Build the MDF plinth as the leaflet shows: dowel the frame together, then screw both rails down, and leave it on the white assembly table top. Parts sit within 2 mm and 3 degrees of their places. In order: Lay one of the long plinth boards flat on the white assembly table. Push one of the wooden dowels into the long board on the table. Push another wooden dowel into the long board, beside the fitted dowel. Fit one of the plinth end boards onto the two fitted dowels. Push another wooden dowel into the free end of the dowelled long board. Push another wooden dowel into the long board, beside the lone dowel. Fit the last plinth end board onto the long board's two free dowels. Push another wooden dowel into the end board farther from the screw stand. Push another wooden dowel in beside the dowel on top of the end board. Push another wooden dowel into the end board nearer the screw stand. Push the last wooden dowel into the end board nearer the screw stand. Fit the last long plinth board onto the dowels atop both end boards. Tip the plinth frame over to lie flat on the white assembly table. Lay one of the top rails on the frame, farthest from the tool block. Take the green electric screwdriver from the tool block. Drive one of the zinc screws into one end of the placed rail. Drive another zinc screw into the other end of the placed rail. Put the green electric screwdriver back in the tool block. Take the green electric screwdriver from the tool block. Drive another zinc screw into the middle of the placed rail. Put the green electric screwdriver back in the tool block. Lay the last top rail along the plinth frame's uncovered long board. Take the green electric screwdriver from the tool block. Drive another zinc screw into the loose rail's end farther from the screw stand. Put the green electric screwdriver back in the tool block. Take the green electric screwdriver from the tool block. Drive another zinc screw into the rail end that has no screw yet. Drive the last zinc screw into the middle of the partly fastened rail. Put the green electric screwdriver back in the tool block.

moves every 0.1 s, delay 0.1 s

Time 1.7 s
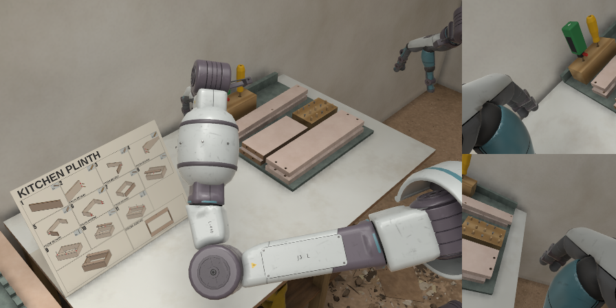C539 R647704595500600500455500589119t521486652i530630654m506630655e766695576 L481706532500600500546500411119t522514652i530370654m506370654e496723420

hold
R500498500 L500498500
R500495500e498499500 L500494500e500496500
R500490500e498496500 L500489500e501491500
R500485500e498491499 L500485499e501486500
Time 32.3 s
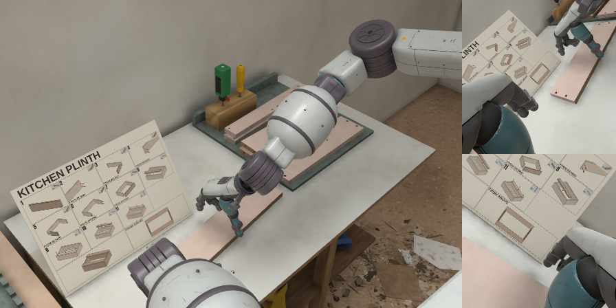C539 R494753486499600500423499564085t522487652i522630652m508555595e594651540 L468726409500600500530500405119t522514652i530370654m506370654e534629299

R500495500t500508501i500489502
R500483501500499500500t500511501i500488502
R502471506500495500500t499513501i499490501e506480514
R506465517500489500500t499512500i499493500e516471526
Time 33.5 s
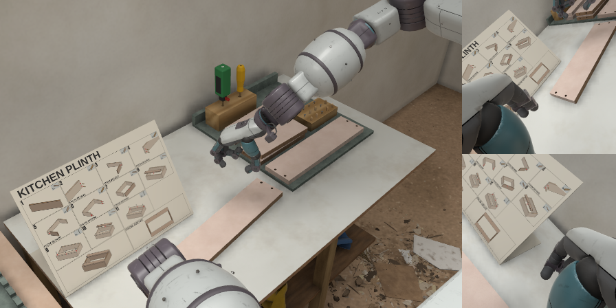C539 R507731518500600496405501532033t524522638i523595643m508555593e623630568 L468726409500600500530500405119t522514652i530370654m506370654e534629299

R514496552498492500500t500509499i501490498e532488516
R512494552498493501500t500509500i501490500e529488513
R512493552498493501500i501490500e527487512
R515496551499494501500t501504500i501495500e526490511
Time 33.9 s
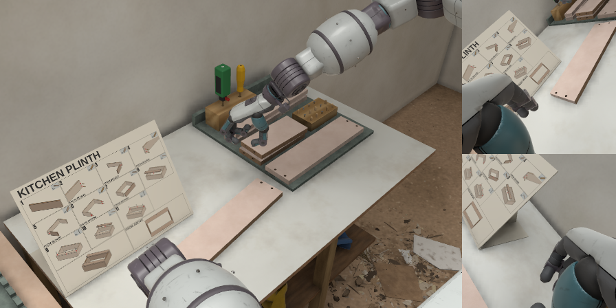C539 R513728541500600493402501520018t524531634i525584636m508555593e637624575 L468725409500600500530500405119t522514652i530370654m506370654e534629299

R518497549499495502500t501506500i501496500e528493511
R522495548500495502500t500496499i500498499e531494510
R528499545501496502500t500504497i501490496m500500497e533498510
R533501543501496502500t500498500i500499500m500499500e536501510
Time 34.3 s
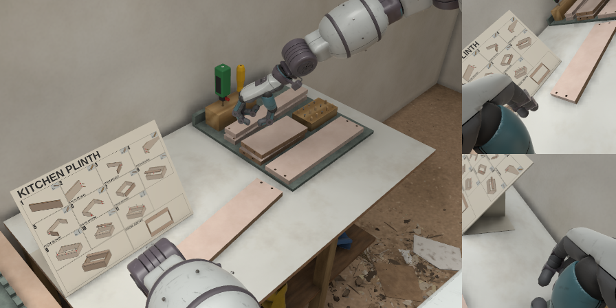C539 R521726562498600492401498511009t524537634i527577636m508555593e650621579 L468725409500600500530500405119t522514652i530370654m506370654e534629298

R535502541501496501500t500502501e538505509
R535501539502496501500t500502501m500500501e539507507
R537503537502496501500t500501500i500501500e539509506
R539505537502496501500t500508496i501492496m500500497e539511505
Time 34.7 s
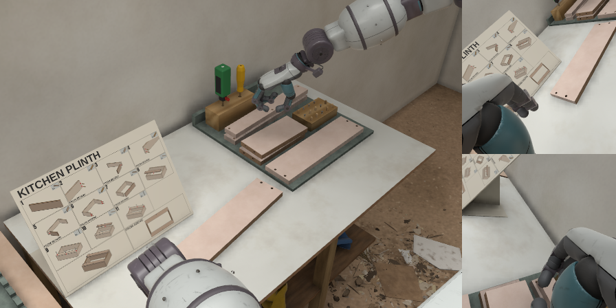C539 R536727580495600494400495505008t524537634i527576635m508554593e666623582 L468725409500600500530500405119t522514652i530370654m506370654e534629298

R539506536502496500500t500502500i499500500m500500501e538512503
R539505536502496500500i500502501m500500501e537512501
R539505535501495501500t500499502e535512500
R540508534501495501500e533512499
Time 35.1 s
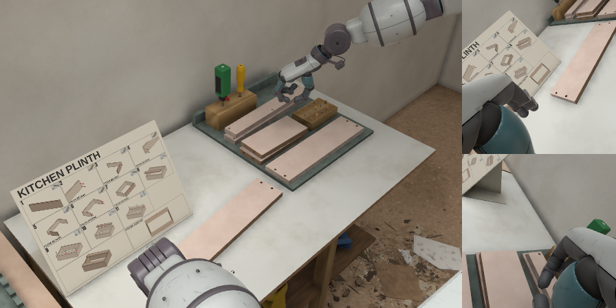C539 R553729596494600497400494499003t524541633i527574635m508554593e683627583 L468725409500600500530500405119t522514652i530370654m506370654e534629299

R539509534502496501500e531511498
R539509534502496500500e529510497
R540512533502495500500e524510497
R539515532502495500500e520510497
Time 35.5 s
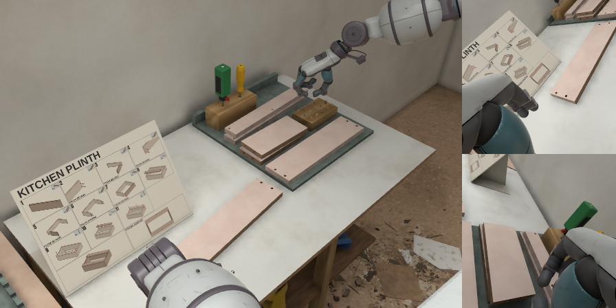C539 R571732610493600499401493492005t524541633i527576635m508554593e697632582 L468726409500600500530500405119t522514652i530370654m506370654e534629299

R535519530502495501500e514511497
R530528524502494500500
R520530516502495500500
R509527507501497500500
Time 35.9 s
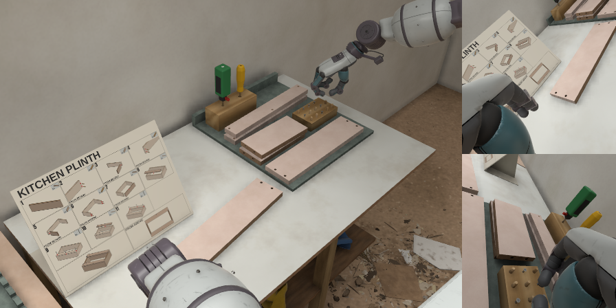C539 R587741623492600501402492484005t524541633i527576635m508554593e703638581 L468725409500600500530500405119t522514652i530370654m506370654e534629299

R502519502
R500508500
R500502500
hold
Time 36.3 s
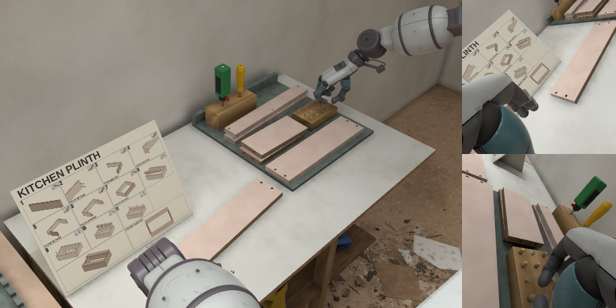C539 R589749625492600502402492481005t524541633i527576635m508554593e701642581 L468726409500600500530500405119t522514652i530370654m506370654e534629299

hold
R497507500499500499500
R495513499499500498500
R496515499500500499500
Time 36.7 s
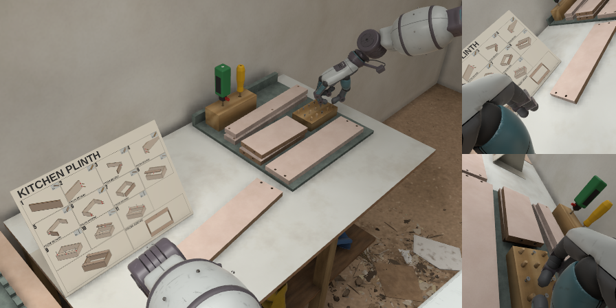C539 R589750625492600501402493481005t524541633i527576635m508554593e700643581 L468725409500600500530500405119t522514652i530370654m506370654e534629299

R498511501
R500510500501500501500
R501509499e497502500
R501506499
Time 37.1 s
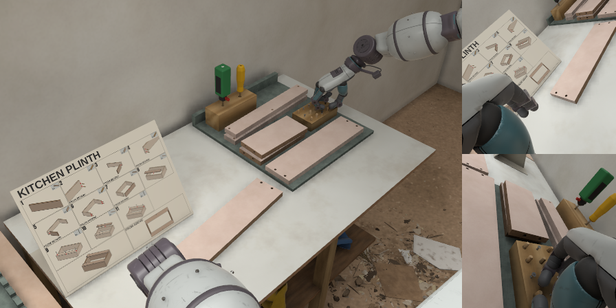C539 R587756624493600502402493481005t524541633i527576635m508554593e698646581 L468726409500600500530500405119t522514652i530370654m506370654e534629299

hold
hold
Ri499500500
Rt500501500i499499500
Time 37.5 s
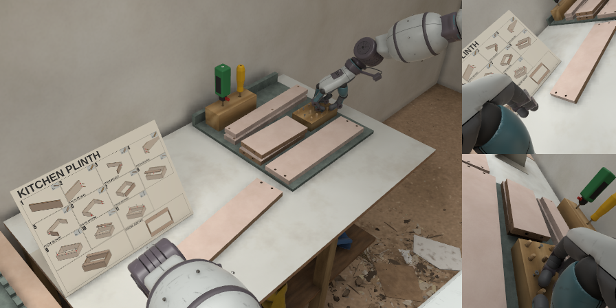C539 R588757624493600502402493481004t524541633i527576635m508554593e697646581 L468726409500600500530500405119t522514652i530370654m506370654e534629299

Rt500505500i500496500
Ri500495500
R500503501
Rt500503501i500496501
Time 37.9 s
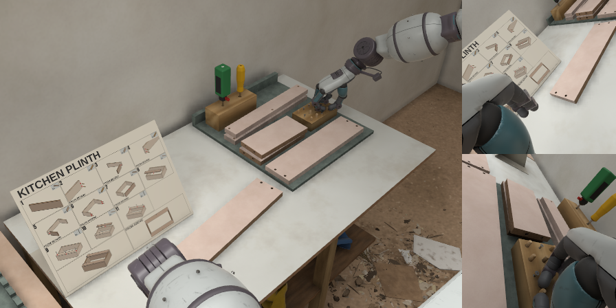C539 R587757624493600502402493481000t524544633i527573635m508554593e697646581 L468726409500600500530500405119t522514652i530370654m506370654e534629299

Rt500497501i500496501
Ri500499500
Rt500501499i500499499m500500499
Rt501505498i501498498m500500496
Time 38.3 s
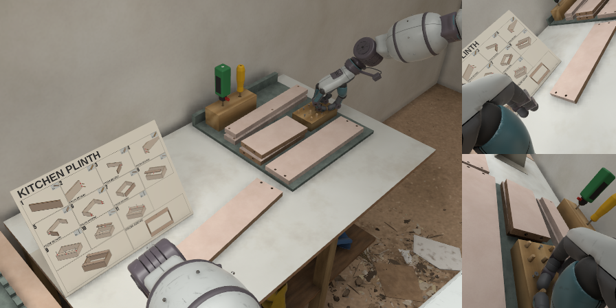C539 R587757624492600502402493481000t524544633i527570635m508554593e697646581 L468726409500600500530500405119t522514652i530370654m506370654e534629299

Rt501507497i501495497
Ri501495498m500500496
Rt501505498m500500496
R500502500m500500496
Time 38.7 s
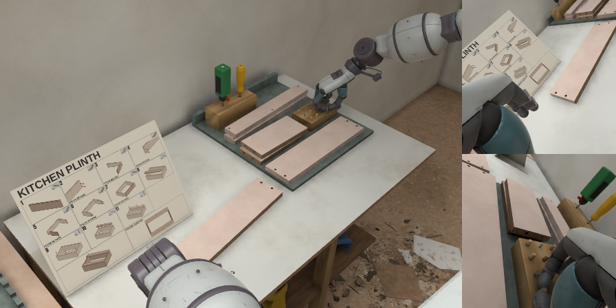C539 R588757624493600502402493481000t524546632i528569634m508554589e697646581 L468726409500600500530500405119t522514652i530370654m506370654e534629299

Rm500500496
Rm500500496
hold
R500500500m500500496
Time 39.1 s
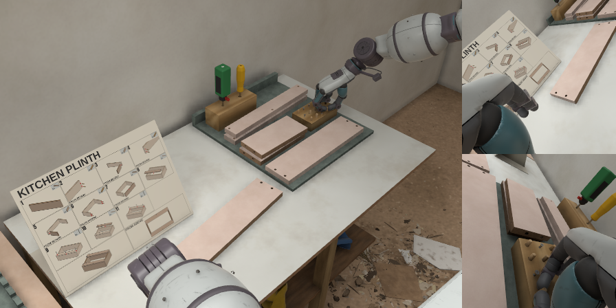C539 R588757624493600502402493481000t524546632i528569634m508555584e697646581 L468726409500600500530500405119t522514652i530370654m506370654e534629299

R500496500
R500491500t501504499m500501497
R500488500t500502500i500498500m500501498
R500487499i500499500m500501500
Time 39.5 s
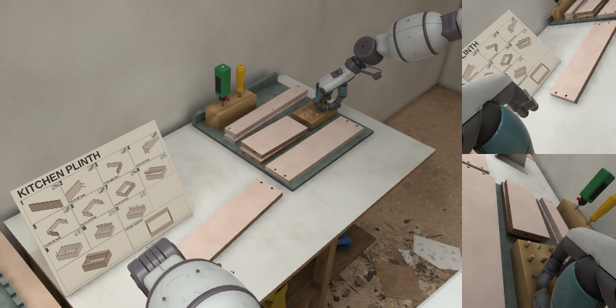C539 R588755624493600502402493481000t524546632i528569634m508555580e698645581 L468726409500600500530500405119t522514652i530370654m506370654e534629299

R500484499
R492482492i500498499m500500502
R481484479t501503499
R471487468e489489503
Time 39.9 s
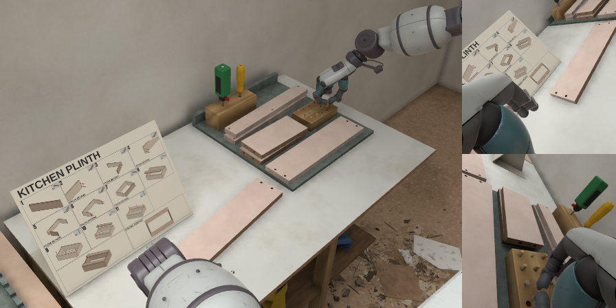C539 R586748623493600502402493481000t524546633i527570635m508556580e700642581 L468725409500600500530500405119t522514652i530370654m506370654e534629299

R465489463e484489503
R463490462500499500500i501497499e481491503
R464493461t501504498i501496498m500500499e478492503
R464492461t500503499i500497499e476491502
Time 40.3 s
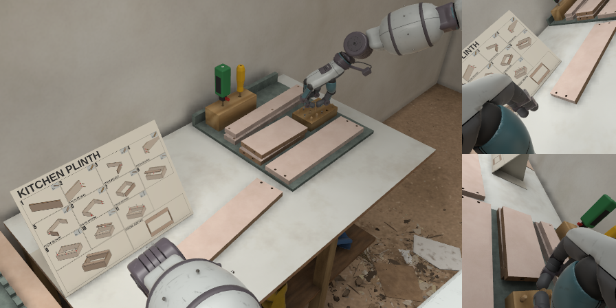C539 R572743608493600502402493481000t524546633i527570635m508556581e694637582 L468726409500600500530500405119t522514652i530370654m506370654e534629299

R464491461i500497499e473490501
R465493461e470489501
R465496460t501503499e467489500
R464494460e464487499
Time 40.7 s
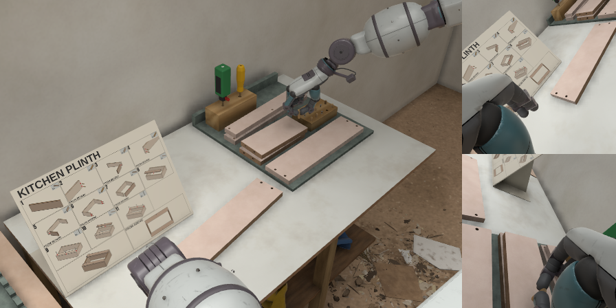C539 R556740591493600502402493480000t524546633i527570635m508556580e682633583 L468725409500600500530500405119t522514652i530370654m506370654e534629299

R463491461m500500501e462484497
R465495459e459485495
R465495460e462491494
R465494460500499500500e465498493
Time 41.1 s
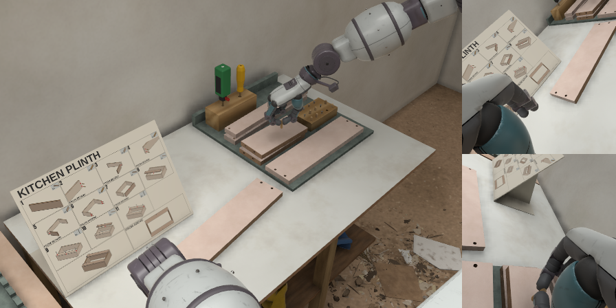C539 R540738574493600502402494480000t524546633i527570635m508555581e666626582 L468726409500600500530500405119t522514652i530370654m506370654e534629299

R465495460e464498491
R465494460e462494489
R466495459499500500500e462495488
R468499457e463500487
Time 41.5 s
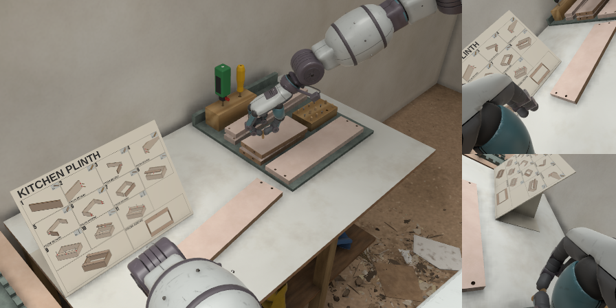C539 R524735557493600502402494479000t524546633i527570635m508555581e650624579 L468725409500600500530500405119t522514652i530370654m506370654e534629299

R470500456500499500500e465504487
R471501455e467507486
R474506454499499500500e468512485
R474507454e469514483
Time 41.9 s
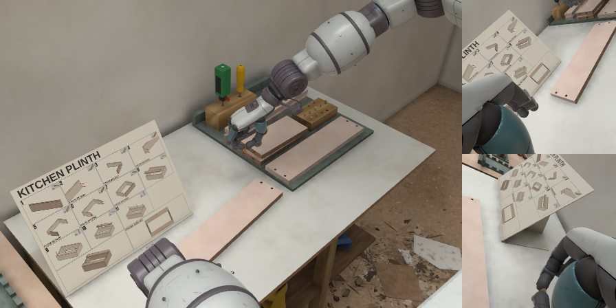C539 R511735538494600501402494479000t524546633i527570635m508555581e634626573 L468726409500600500530500405119t522514652i530370654m506370654e534629299

R474508455500499501500e470516482
R473509455e470517480
R474510455e469518478
R473508455t501504498e470517476
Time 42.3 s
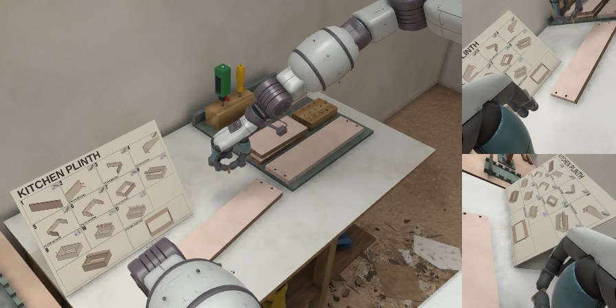C539 R499739518494600500403494477000t524546633i527570635m508555581e619632565 L468726409500600500530500405119t522514652i530370654m506370654e534629299

R474508454501499501500i501496498m500500499e470517474
R473508455t501505498i501495498m500500498e470517472
R473509455t501506497e469516470
R472509455i501494497e470515468
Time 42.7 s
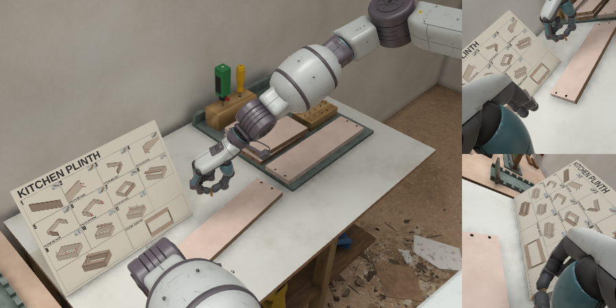C539 R486742499494600501403494476000t524546633i527569635m508556580e605638554 L468725409500600500530500405119t522514652i530370654m506370654e534629299

R473509455e471515466
R472509455t501507497e472515464
R472509455e473515461
R474511457e475515460
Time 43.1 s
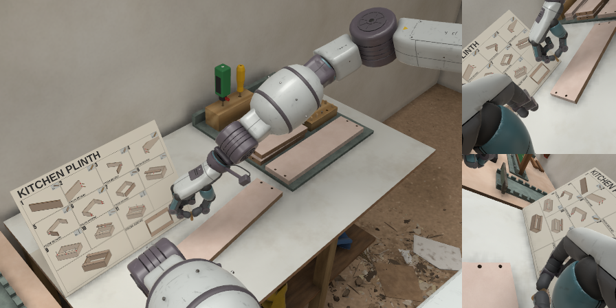C539 R474746479493600501403494476000t524546633i527569635m508555579e592644539 L468725409500600500530500405119t522514652i530370654m506370654e534629299

R475512461e478514460
R483516472
R493519487
R498514499
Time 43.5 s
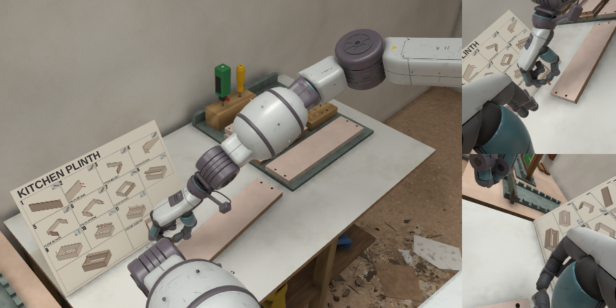C539 R463752463494600501403494476000t524546633i527569635m508555579e582651522 L468726409500600500530500405119t522514652i530370654m506370654e534629299

R501508502t502506498i501495498
Rt501504498i500497499
Rt501503499i500498500
Ri500498499m500500501
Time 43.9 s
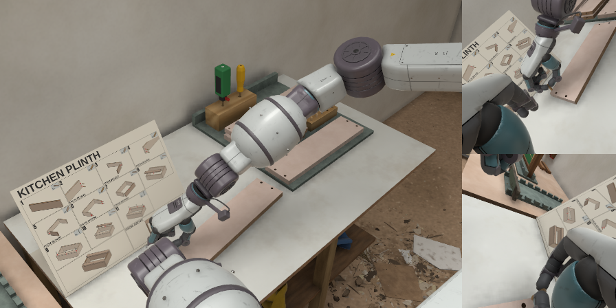C539 R463756463493600501403493476000t524546633i527569635m508555579e582654521 L468725409500600500530500405119t522514652i530370654m506370654e534629299

Rm500500502
hold
R502503500
R505506499
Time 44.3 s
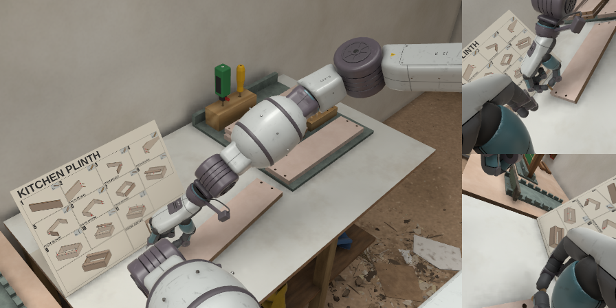C539 R463756462493600501403493476000t524546633i527570636m508555581e582654521 L468726409500600500530500405119t522514652i530370654m506370654e534629298

R506509498
R505508498
R502507499
R498505501
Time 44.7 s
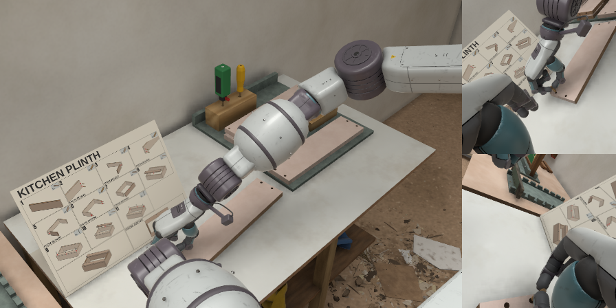C539 R465759461493600501403493476000t524546633i527570636m508555581e583656521 L468726409500600500530500405119t522514652i530370654m506370654e534629298

R497503501
R498503501
R499503500
R500503500
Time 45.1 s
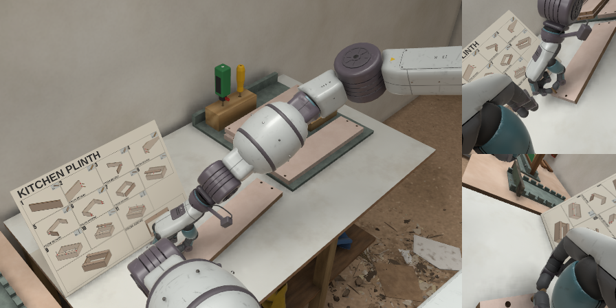C539 R464761462493600501403493476000t524546633i527570636m508555581e582657520 L468726409500600500530500405119t522514652i530370654m506370654e534629298

R501502500
R500503500
R500503500
Rt501504498i501496498
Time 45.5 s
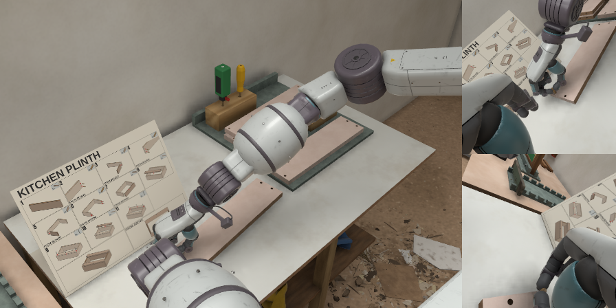C539 R464761462493600501403493476000t524546633i527570635m508555581e582658520 L468725409500600500530500405119t522514652i530370654m506370654e534629298

Rm500500499
Rt501505498i501495498
Rt501504499i501496499
Rt500501500i500499500
R500500500t500499500i500501500m500500501
hold
R499499500t500499500i500501500e498496499
R499497500t500499500e498495499
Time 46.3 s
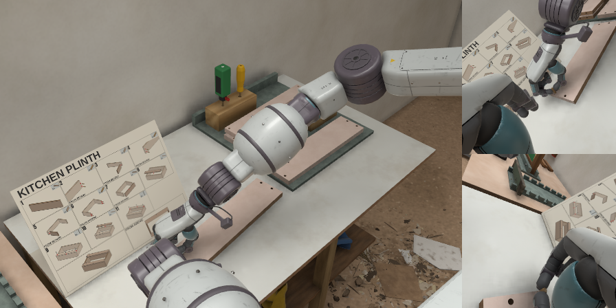C539 R464762462493600501403493476000t524545633i528571635m508555581e582658520 L468726409500600500530500405119t522514652i530370654m506370654e534629298

R499494500t500497500i499503500e500495501
R500490500t500495500i499504500e500493503
R499488500
R494490498t500498500i500503500m500499505
